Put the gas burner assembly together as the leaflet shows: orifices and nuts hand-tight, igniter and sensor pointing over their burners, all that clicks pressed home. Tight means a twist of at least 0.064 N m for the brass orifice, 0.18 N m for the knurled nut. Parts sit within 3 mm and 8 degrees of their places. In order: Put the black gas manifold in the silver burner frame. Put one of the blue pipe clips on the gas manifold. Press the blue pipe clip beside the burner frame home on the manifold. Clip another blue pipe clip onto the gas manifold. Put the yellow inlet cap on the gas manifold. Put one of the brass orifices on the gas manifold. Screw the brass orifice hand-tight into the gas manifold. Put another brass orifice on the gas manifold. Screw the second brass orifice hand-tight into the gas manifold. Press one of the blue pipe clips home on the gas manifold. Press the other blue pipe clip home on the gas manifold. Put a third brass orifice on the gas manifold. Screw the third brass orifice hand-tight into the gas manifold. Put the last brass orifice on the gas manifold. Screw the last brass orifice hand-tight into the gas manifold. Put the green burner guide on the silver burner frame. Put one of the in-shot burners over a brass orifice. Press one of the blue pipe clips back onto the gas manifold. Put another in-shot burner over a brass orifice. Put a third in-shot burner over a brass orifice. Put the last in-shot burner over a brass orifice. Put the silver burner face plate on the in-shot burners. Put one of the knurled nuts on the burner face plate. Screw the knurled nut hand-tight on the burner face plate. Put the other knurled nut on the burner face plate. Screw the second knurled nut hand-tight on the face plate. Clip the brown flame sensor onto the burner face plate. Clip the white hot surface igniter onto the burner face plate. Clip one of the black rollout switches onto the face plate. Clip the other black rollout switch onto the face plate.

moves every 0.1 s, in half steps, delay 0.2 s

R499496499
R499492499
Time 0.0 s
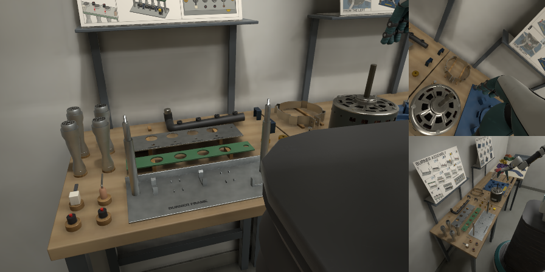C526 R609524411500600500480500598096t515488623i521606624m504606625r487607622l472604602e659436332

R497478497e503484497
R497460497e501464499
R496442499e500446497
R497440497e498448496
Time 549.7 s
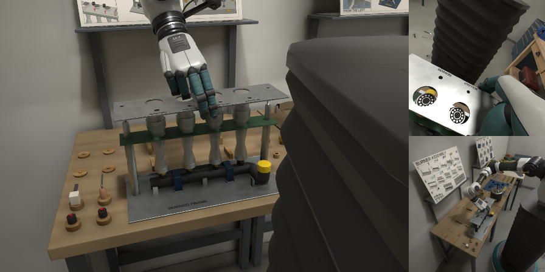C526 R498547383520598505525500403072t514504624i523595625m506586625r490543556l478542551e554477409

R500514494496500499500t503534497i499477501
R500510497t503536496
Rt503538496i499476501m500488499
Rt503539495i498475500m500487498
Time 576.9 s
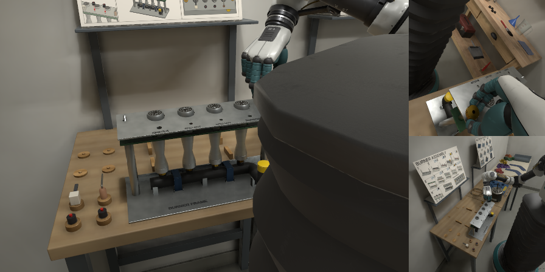C526 R533548397500600500436500423020t515528625i524565626m506563626r490540566l478539559e607515366

R497496494501610501500t505516495i498489496m500491496r500500497
R496496493500608503500i499488497m500491497l501501498
R496496493500602503500r500501497l500500498
R494496494501596501500i498490497l500500498
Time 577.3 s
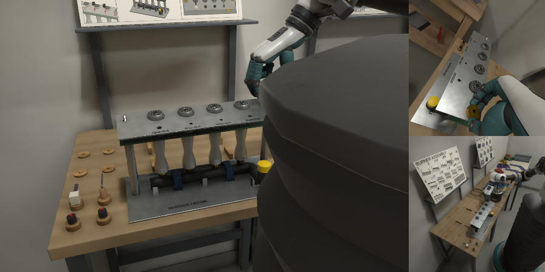C526 R533548397501600500400501497017t514531624i523565625m506562624r490540561l479539555e625509360

R494496494501594499500
R494496494500594500500t505518494i498490497m499493497r500501497l500501498
R494496494500578500500t503511497i499494498m500496498r500500499l500500499
R494496497500546500500t501502500i500499500m500499500r500500501l500500501
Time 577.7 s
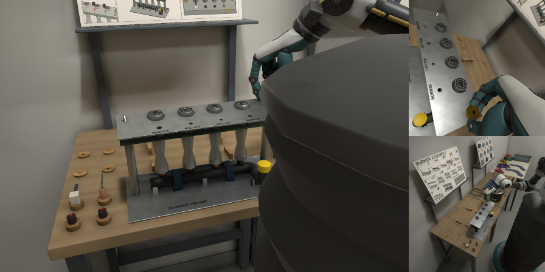C526 R534548397500600500419500559017t514530624i524563625m507561625r490541559l479540553e613526338

R494496497t501498500i500502500m501501500
Rt501497500i500504500m500503500r500500501
Rt502497500i500504500m500504500
Rt501498500
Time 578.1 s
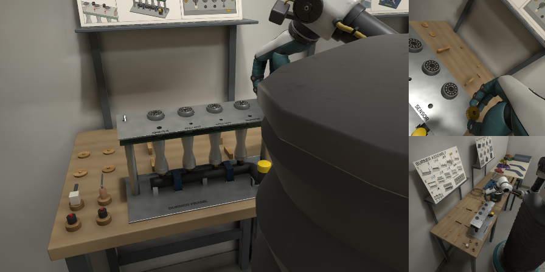C526 R533547397499600500444499583019t512528624i524564626m506562625r490541558l478540553e597534325

Rt501499500m500503500r500500501
R499500499499498499500t501500500r500499503l501499502
R499500499501472499500m500502500r500498503l501498503
R499498499501440499500r500498503
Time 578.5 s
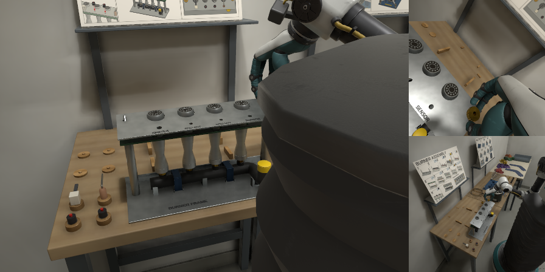C526 R533547397499600500444499583026t514525624i524568626m506566625r490541559l478540554e596534325

R500498497500416500500r500500502l500500502
R500498497497408500500r500500502l500500502
R500498497497406500500
R497498497499404501500r500500502l500500501
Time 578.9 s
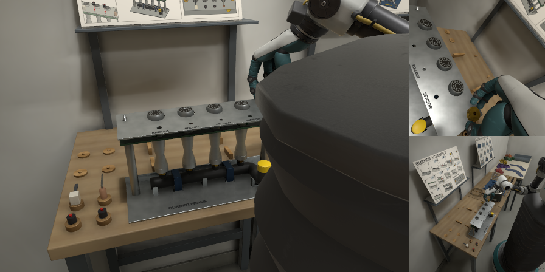C526 R533547397500600501421500561028t515525624i524568626m506568625r490539563l479538557e611527337

R494498497499400501500r500501501l500501501
R496496499499394501500r500501501
R494496500499388501500r500501501l500501501
R497496500499386501500
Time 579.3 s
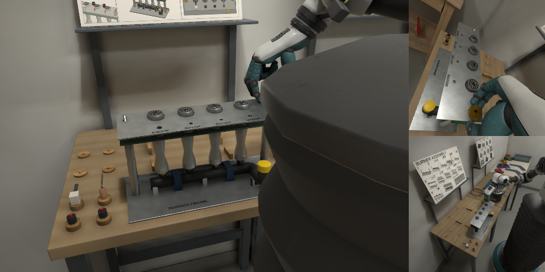C526 R534548396501600500400501502027t515525624i524568626m506568625r490539565l479538558e625510358

R496496499499380501500
R497496497499388501500t500505500i500494500m500495500
R494496497497426500500
R497496497499480499500i500494500m500495500
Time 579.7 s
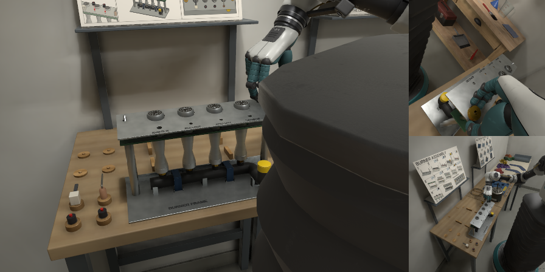C526 R534548397500600501426501433028t515525624i524568626m506568625r490540566l478539559e609514366

R500496497501546499500t500503499i500498499m500499499
R503498497501592499500t501511497i499495498m500497498r500500498l501500498
R503498497500612500500t502517495i498492497m500494497r500500497
R500496497499612501500t503517495i498491497m499492497l501500497
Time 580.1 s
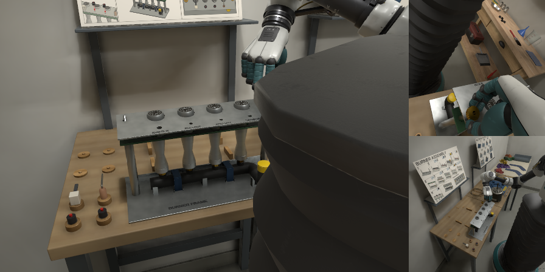C526 R533548397500600500446500416020t515527625i524563626m506563625r490540566l478539559e602517367

R498496496501612501500r500500497
R496496496501612501500i499490497r500500497l500500498
R496496496501608501500r500500497l500500498
R496496496501602501500r500500497l500500498
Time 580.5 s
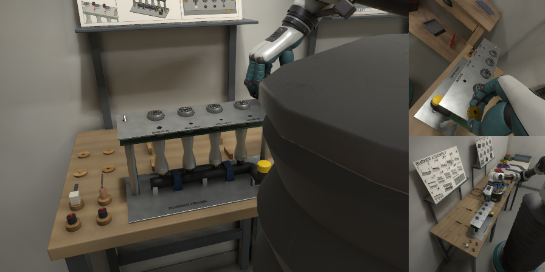C526 R533548397501600500402501481018t514531624i524563625m506563625r490540563l479539556e623508362

R497496497501596501500
R497496497501594501500r500501497l500501498
R496496499501594499500
R497496497500576497500t502509498i499495499m500496499r500500499l500500499
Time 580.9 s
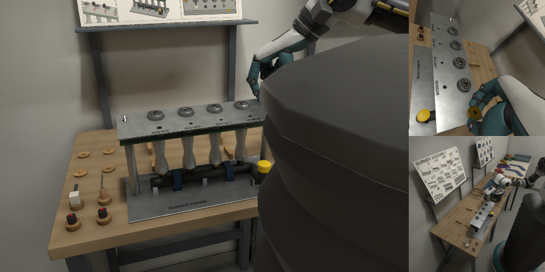C526 R533548396500600500412500547017t514530624i525563625m505563625r491540559l479540554e619522344

R497496497500542497500t500501500i500499500m500499500r500499501l500499501
R499498499501498499500t500498500i500502500m500502500
R500498500501454499500t501496500i500504500m500503500r500500501
R500498500501424499500
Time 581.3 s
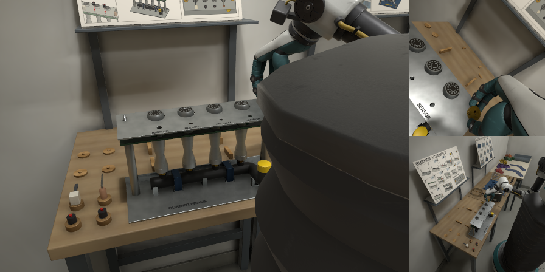C526 R533548396499600500444500583019t513529624i525563626m505564625r491540558l479540553e597534325

R499498499499410499500m500502500
R497498497497408500500i500502500r500500502l500500502
R497498497497406500500t501500500i499502500m501501500l500500503
R497498497499402501500i499501500r499501504l500500503
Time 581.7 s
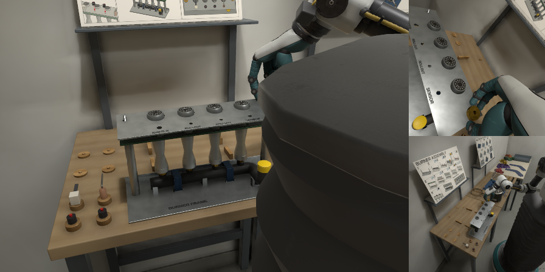C526 R533548397500600501415500553026t514526624i525567626m505567625r491540559l478539554e616525341

R496498499499396501500r499500504l500500503
R494496500499392501500m500501500r500500504
R496496502499388501500r500500502l501500502
R496496499499382501500r500500502
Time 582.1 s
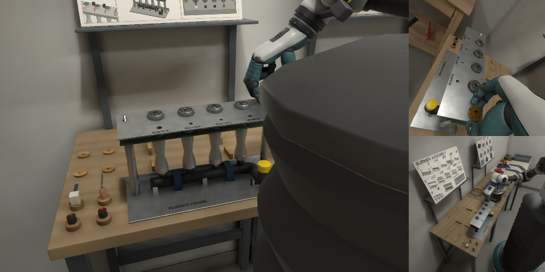C526 R534548396501600500400501491027t515526624i524568626m506568625r490541563l478539557e625508361

R496496499499378501500t500501500i500497500m500498500
R494496497500410500500t500504500i500494500m500495500
Rm500495500
R500498497499522499500t500499500i500495500m500495500
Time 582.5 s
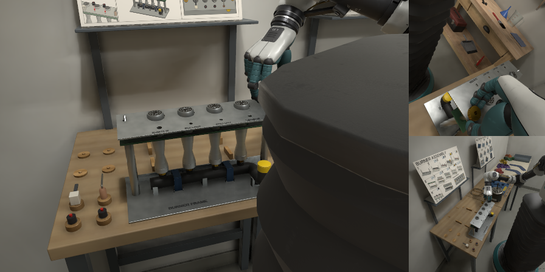C526 R533548397500600501434500425027t515526624i524567626m506568625r490540566l479539559e605515366

R503498497499576499500t501504499i500497499m500499499
R503498497500606500500t501512497i499495498m500497498r500500497l500500498
R501498499501614501500t502518495i498493497m500494497
R499496499501612501500i498492497m500492496r500500497l501500497
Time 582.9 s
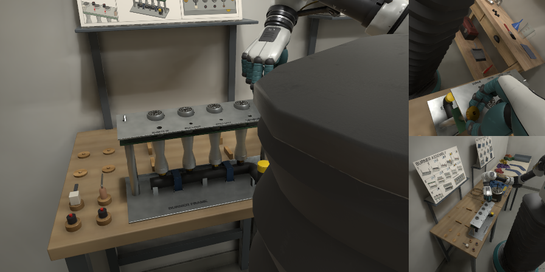C526 R533548397500600500433500426021t515527624i524563626m506563625r490540566l479539559e605515366

R497496497501612501500t503515495i498490497m499490496r500500497
R496496496501608501500t503514496r500500497l501501498
R496496496500602503500r500500497l500500498
R496496499501598501500t502515496m500491497r500500497l500500498
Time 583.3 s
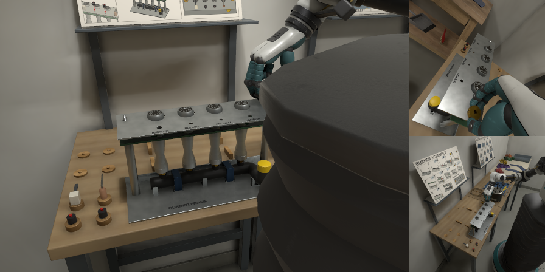C526 R534548396501600500400501492018t515531623i524563625m506564625r490540562l479539556e625508361

R496496499500596500500
R496496499501594499500t502516495m500492497r500501497l500501498
R499496499501588499500t501512497i499493498m500494498r500501499
R499496499501558499500t501504499i500498499m500498499r500500501l501500500
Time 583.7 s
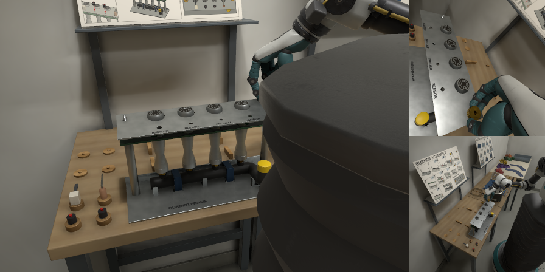C526 R533548396499600500416500554017t515530624i523562625m506563625r490540559l479540554e616525340

R499498499501518499500t500499500i500501500m500501500l500499501
R500498500501470499500t501497500i500503500m500503500
R500498500501434499500t501497500i500504500l500500501
R501496499499414499500
